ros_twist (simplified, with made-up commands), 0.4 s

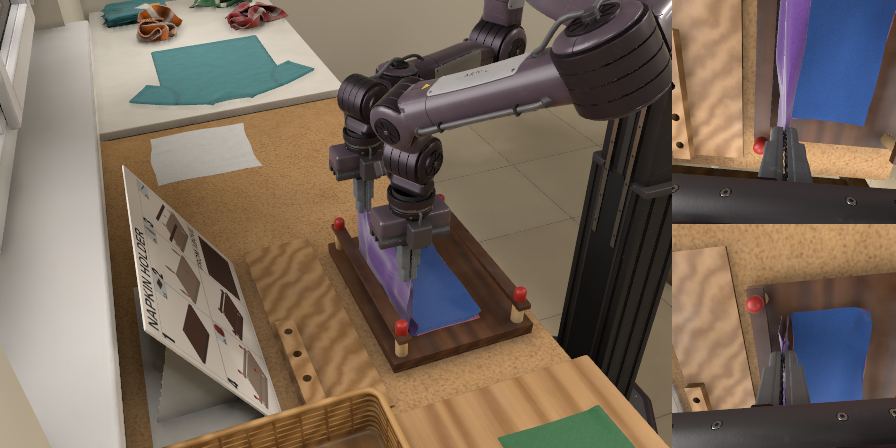R 435 -67 147, 3 0 -100, -100 -1 -3, 2. L 434 137 147, 3 0 -100, -100 -1 -3, 2. Base. Camera 751 871 814, -22 -78 -58, -95 30 -5

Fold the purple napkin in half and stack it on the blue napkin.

right_twist: {linear: {x: -0.088, y: 0.001, z: -0.073}, angular: {x: 0.00, y: -0.25, z: 0.01}}
right_gripper: {position: 0.000}
left_twist: {linear: {x: -0.090, y: -0.002, z: -0.075}, angular: {x: -0.01, y: -0.24, z: 0.00}}
left_gripper: {position: 0.000}
cmd_vel: {linear: {x: 0.000, y: 0.000}, angular: {z: 0.000}}
